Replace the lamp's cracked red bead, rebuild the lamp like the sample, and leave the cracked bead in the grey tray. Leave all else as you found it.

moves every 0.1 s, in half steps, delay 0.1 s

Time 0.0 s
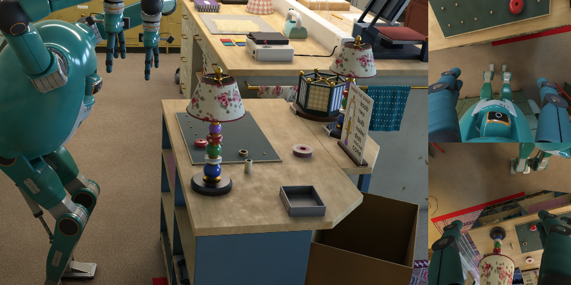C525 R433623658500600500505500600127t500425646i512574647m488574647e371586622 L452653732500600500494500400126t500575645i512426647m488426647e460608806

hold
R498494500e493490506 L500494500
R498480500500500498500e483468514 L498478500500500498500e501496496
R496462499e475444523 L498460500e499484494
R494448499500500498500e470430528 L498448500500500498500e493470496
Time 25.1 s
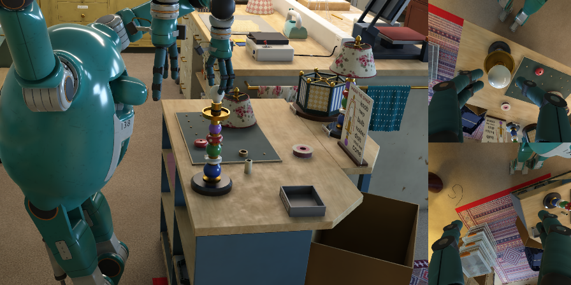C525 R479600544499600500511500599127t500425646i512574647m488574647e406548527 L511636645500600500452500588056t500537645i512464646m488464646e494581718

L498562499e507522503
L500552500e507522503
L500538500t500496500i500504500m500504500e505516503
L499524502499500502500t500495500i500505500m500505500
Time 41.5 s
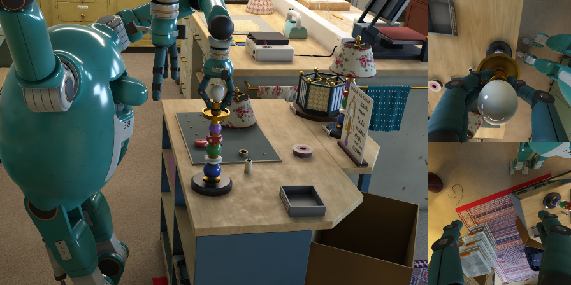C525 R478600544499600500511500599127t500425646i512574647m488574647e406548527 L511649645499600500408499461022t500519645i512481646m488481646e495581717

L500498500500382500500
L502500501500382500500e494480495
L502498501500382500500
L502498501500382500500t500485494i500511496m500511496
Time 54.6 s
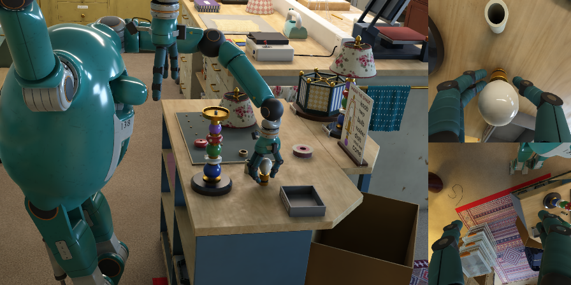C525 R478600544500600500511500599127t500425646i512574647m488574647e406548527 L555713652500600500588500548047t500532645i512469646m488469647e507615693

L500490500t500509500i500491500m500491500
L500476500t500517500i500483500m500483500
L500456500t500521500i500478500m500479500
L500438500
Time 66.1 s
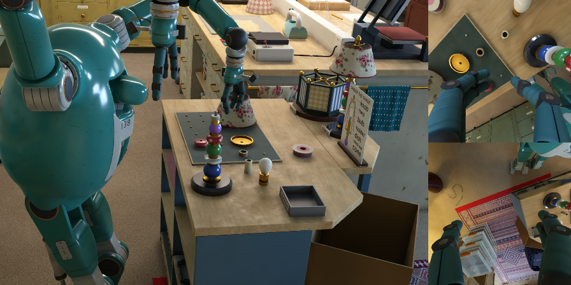C525 R478600544499600500511500599127t500425646i512574647m488574647e406548527 L525664681500600500434500425033t500526645i512477646m488477646e481584739

L480444440500594500500t500500501i500498501e512478475
L478448439499596502500t500502501m500497501e515478469
L477452436500596500500
L476458433500596500500
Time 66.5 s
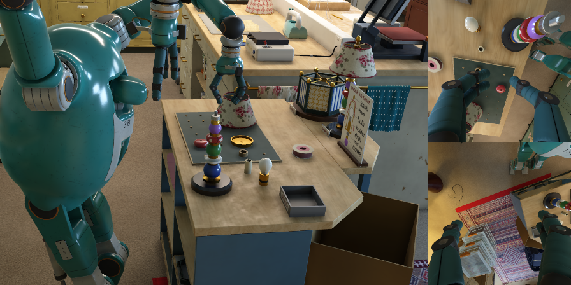C525 R478599544500600500511500599127t500425646i512574647m488574647e406548527 L520652668500600500401500486034t500526645i512475647m488475647e484580733

L475468431499596502500
L477472427499596502500e527490453
L477480427500592500500e527490448
L476486429500590500500e527496447
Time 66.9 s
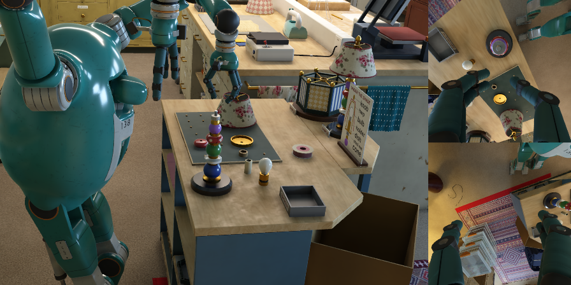C525 R479600544499600500511500599127t500425646i512574647m488574647e406548527 L515646655500600500412500548034t500526645i512475647m488475647e489578726

L481500447500576500500
L489514471500558500500
L494516488500536500500
hold
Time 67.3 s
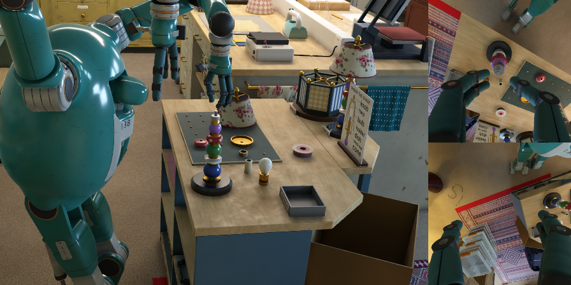C525 R479600544499600500511500599127t500425646i512574647m488574647e406548527 L511647645500600500447500585034t500526645i512475647m488475647e494579718

L500502500
hold
hold
L502510501
L500522500
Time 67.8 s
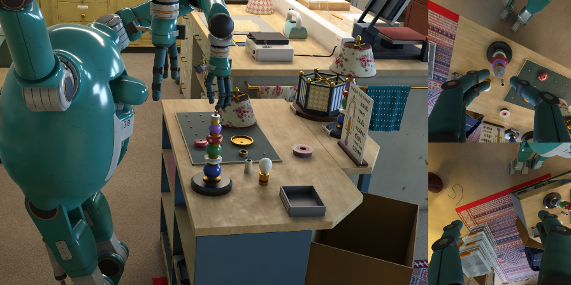C525 R478600544500600500511500599127t500425646i512574647m488574647e406548527 L511648645500600500449500586034t500526645i512475647m488475647e494580717

L499536497
L501542498
L500538500
L500526500t500496500i500505500m500505500
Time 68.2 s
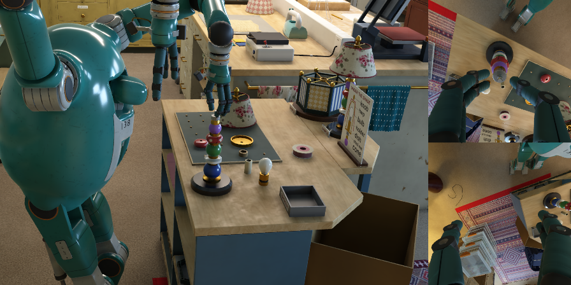C525 R479600544499600500511500599127t500425646i512574647m488574647e406548527 L511656645500600500449500586034t500526645i512475647m488475647e496584717

L500514500t500495500i500506500
Lm500505500
L500500500t500495500i500506500m500506500
Lt500495500i500506500m500505500
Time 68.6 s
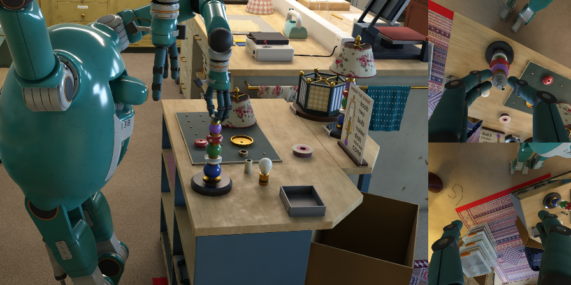C525 R478599544500600500511500599127t500425646i512574647m488574647e406548527 L511658645500600500449500586026t500522645i512480647m488479647e497585717

Lt500500501i500506500m500506500
Lt500501500i500506500m500506500
L500500500t500494498i500505498m500504498
Lt500482493i500511495m500511495
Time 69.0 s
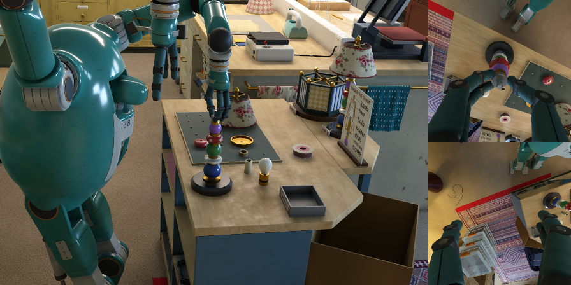C525 R479600544500600500511500599127t500425646i512574647m488574647e406548527 L511658644500600500449500586020t500521646i512485648m488484647e497585717

Lt500473487i500518491m500517491
Lt500472486i500520490m500520491
Li500521490
hold
Li500520491
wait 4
L501498498
hold
hold
L501498498500492500500
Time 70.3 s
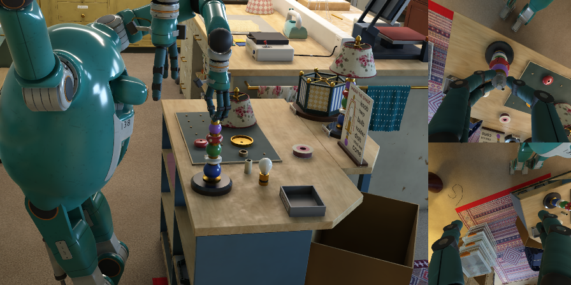C525 R478599544500600500511500599127t500425646i512574647m488574647e406548527 L511658645500600500449500586016t500518645i512486646m488485646e497585717

L501498498500482500500e496490498
L501498498500466500500
L501498498500444500500
L501498498499418502500
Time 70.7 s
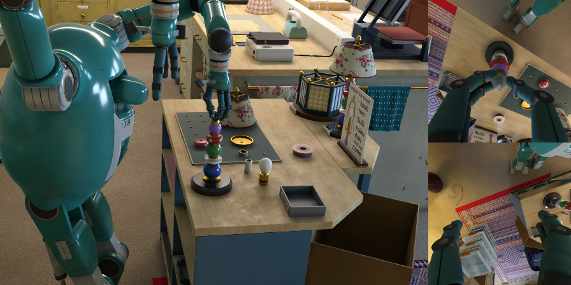C525 R478599544500600500511500599127t500425646i512574647m488574647e406548527 L511658645500600500438500578016t500518645i512486646m488485646e496584716

L501498498498398499500e495482496
L501498498500388500500
L501496498500384500500e494478493
L501496498500384500500
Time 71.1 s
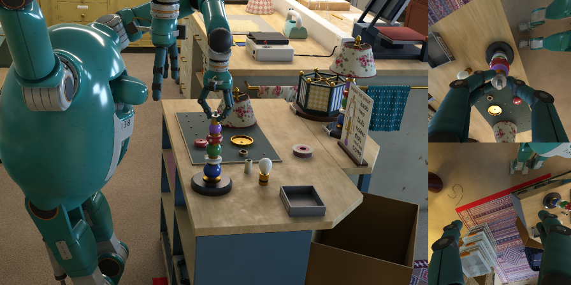C525 R479600544499600500511500599127t500425646i512574647m488574647e406548527 L511658644500600500402500520016t500518645i512486646m488485646e496582716

L501498498500386500500
L501498498500386500500e493478492
L501496498500386500500
L501496498500386500500e492476489
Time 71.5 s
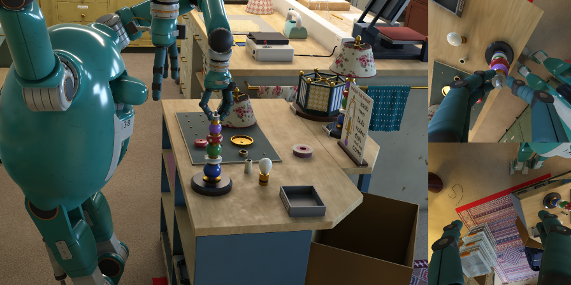C525 R479599544499600500511500599127t500425646i512574647m488574647e406548527 L512658644500600500421500439016t500518645i512486646m488485646e494577714

L501498498500386500500
L501498498500386500500e492476489
L501496498500386500500
L501496498500386500500
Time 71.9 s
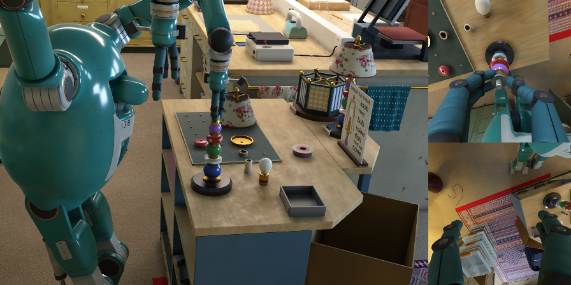C525 R479599544500600500511500599127t500425646i512574647m488574647e406548527 L512658644500600500494500400015t500518645i512486646m488485646e493573712

L501498498500386500500e488474488
L501498498500386500500
L499496497500386500500
L499498497500386500500e488472483
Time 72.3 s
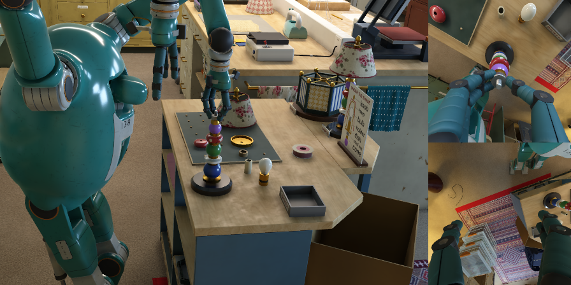C525 R478599544500600500511500599127t500425646i512574647m488574647e406548527 L512658645500600500571500429016t500518645i512486647m488485646e491568709

L499496497498386499500
L499496497500386500500
L499496497500386500500e483468474
L499498497500386500500
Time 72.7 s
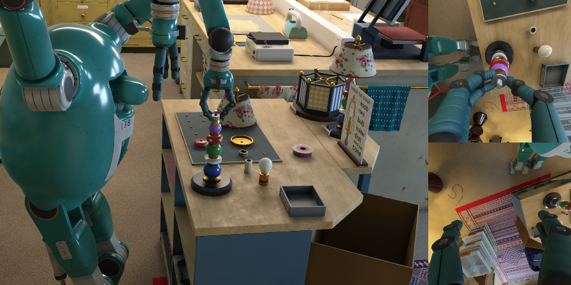C525 R479600544499600500511500599127t500425646i512574647m488574647e406548527 L512658645500600500600500507016t500518645i512486647m488485646e488562706

L499498497500386500500
L499496497500386500500
L499496497500390500500e479470464
L499496497500414500500
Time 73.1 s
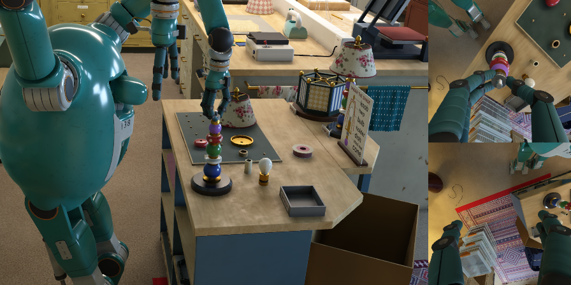C525 R479600544499600500511500599127t500425646i512574647m488574647e406548527 L512658645500600500552500585016t500518645i512486647m488485646e483554698

L500496496500442500500
L500498496500470500500
hold
hold
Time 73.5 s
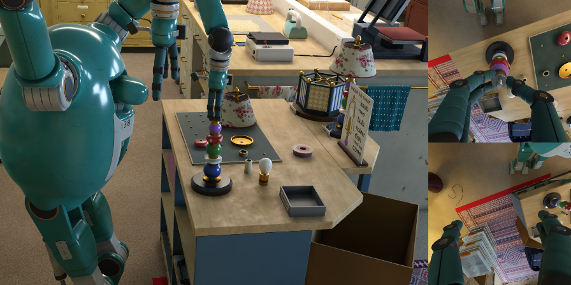C525 R479599544500600500511500599127t500425646i512574647m488574647e406548527 L512658645500600500517500598016t500518645i512486647m488485646e482552695

L500500500500500500500
hold
hold
hold
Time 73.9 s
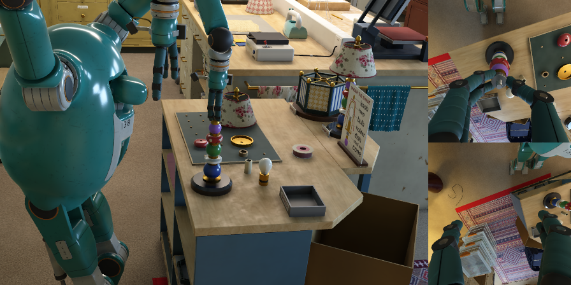C525 R478600544499600500511500599127t500425646i512574647m488574647e406548527 L512658645500600500517500599016t500518645i512486647m488485646e482552695

L500498496500504500500t500478490i500518492m500518493
L500496496500506500500t500490496i500508497m500508497
L500496496500512500500t500501500i500499500m500499500
L501498498500522500500t500501500i500498500m500498500
L501498498500544500500t500502500i500497500m500496500
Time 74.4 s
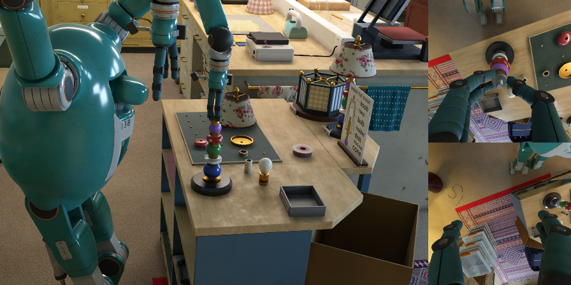C525 R479600544499600500511500599127t500425646i512574647m488574647e406548527 L512658645500600500520500598018t500520645i512485647m488485646e482552695

L500500500500566500500t500502499i500496500m500495500
L500500500500590500500t500504499i500493500m500494500
L500502500500608500500t500504500m500495500
L502502501500614500500t500502500
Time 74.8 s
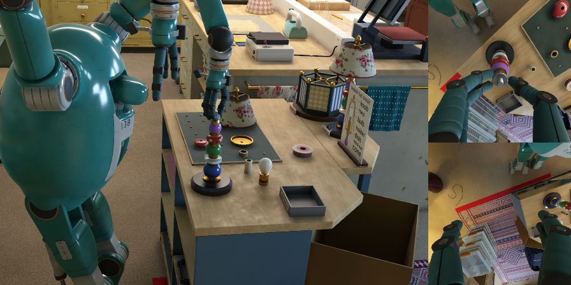C525 R479600544500600500511500599127t500425646i512574647m488574647e406548527 L512658644500600500563500578026t500523645i512481647m488480646e484556700

L502500501500616500500t500500501
L500500500500616500500t500499500
L500500500500616500500e513526519
L500500500500616500500
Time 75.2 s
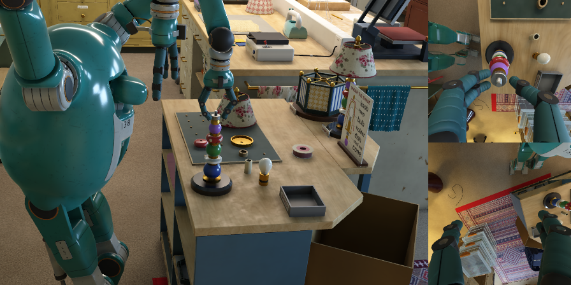C525 R479600544500600500511500599127t500425646i512574647m488574647e406548527 L512658644500600500600500503032t500525645i512477647m488477646e489563706

L500500500498616499500
L498500499498616499500e509522513
L498500499500616500500
L498500499501616498500
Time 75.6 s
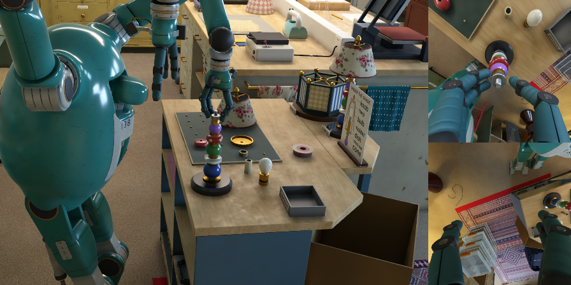C525 R479600544499600500511500599127t500425646i512574647m488574647e406548527 L512658644499600499567500426031t500525645i512477647m488477646e491568710

L500500500500616500500
L500500500500614500500e508520511
L500500500500616500500
L497500501500616500500
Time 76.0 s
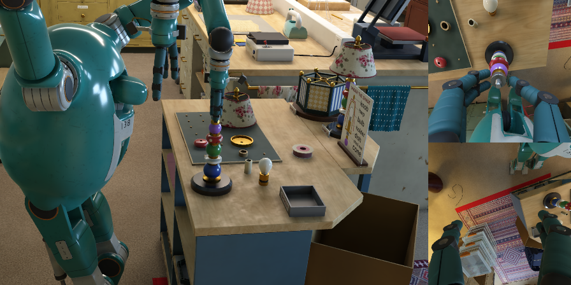C525 R479600544500600500511500599127t500425646i512574647m488574647e406548527 L512658644500600500487500401031t500525645i512477647m488477646e493574712

L497500501500616500500e504518511
L499502502500616500500
L500500500498616499500
L500502500500616500500e506518507
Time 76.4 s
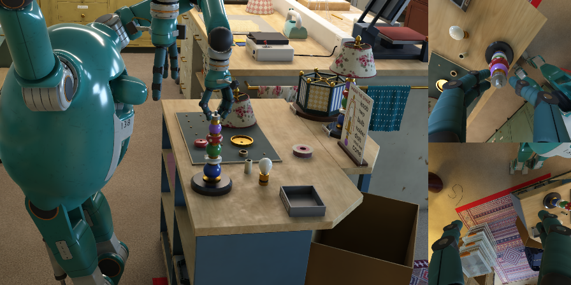C525 R478599544500600500511500599127t500425646i512574647m488574647e406548527 L511657644500600500416500446031t500525645i512477647m488477646e494578714

L502500501500616500500
L500500500500616500500
L499500502500612500500t500497500i500505500m500504500e504514506
L499500502500594500500t500496500i500506500m500505500
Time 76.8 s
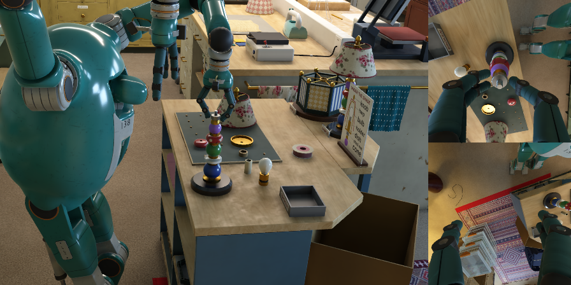C525 R479600544500600500511500599127t500425646i512574647m488574647e406548527 L511658644500600500404500529031t500525645i512477647m488477646e496583716

L500500500500572500500t500496500
L500500500500540500500t500496500i500506500m500505500
Lt500501500i500506500m500505500
L502500501500494500500t500501500i500506500m500505500
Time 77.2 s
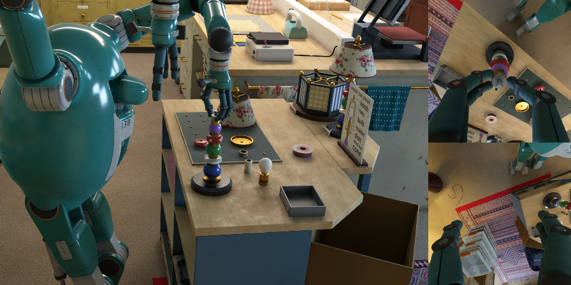C525 R478600544499600500511500599127t500425646i512574647m488574647e406548527 L511658645500600500433500574022t500521645i512483647m488482647e496585717

L500500500500482500500t500496499i500503498m500502499
L500500500500464500500t500487496i500507496m500506497
L499500502500444500500t500481493i500511495m500511495e497486496
L500498500500418500500t500482493i500513495m500513495
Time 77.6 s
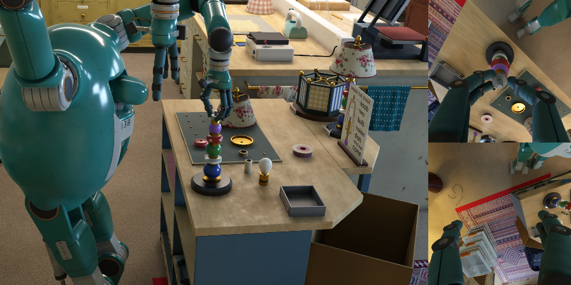C525 R479600544499600500511500599127t500425646i512574647m488574647e406548527 L511658644500600500423500564019t500520645i512485647m488483646e496584717

L500498500500396500500t500483493
L501498498500384500500i500514495m500513495e493480492
L501498498500382500500
L501498498500382500500
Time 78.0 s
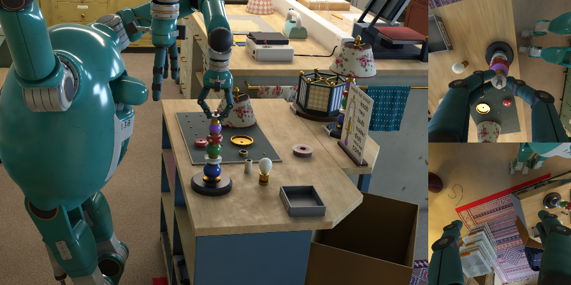C525 R479600544499600500511500599127t500425646i512574647m488574647e406548527 L511658644500600500400500498017t500519645i512485646m488484646e495581716

L501498498500382500500e494478493
L501498498500384500500
L501498498500384500500e494478490
L501498498500382500500
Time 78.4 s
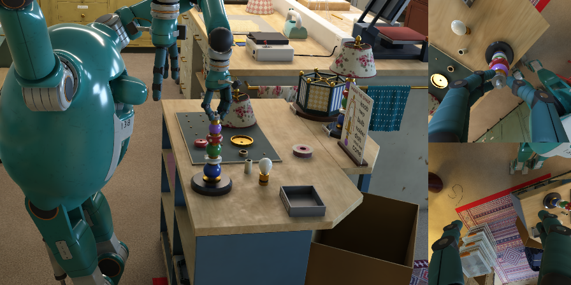C525 R479600544499600500511500599127t500425646i512574647m488574647e406548527 L512658644500600500446500416017t500518645i512485646m488484646e494575713

L501498498500382500500e491476491
L501498498500382500500
L501498498500382500500e489472486
L501498498500384500500
